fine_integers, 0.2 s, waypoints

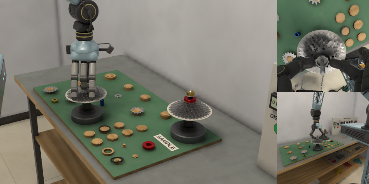R 433 363 148, -2 -4 -100, -22 -97 4, 33, tips 0 -31 158, 30 100 173, 0 26 161, -30 101 173. Camera 300 -976 740, 22 88 -42, 97 -24 1
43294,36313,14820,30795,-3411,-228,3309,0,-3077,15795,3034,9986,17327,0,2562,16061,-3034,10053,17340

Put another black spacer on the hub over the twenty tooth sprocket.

43341,36208,13901,30794,-3406,-230,1840,0,-2833,15700,3034,9991,17321,0,1985,15837,-3034,10084,17337
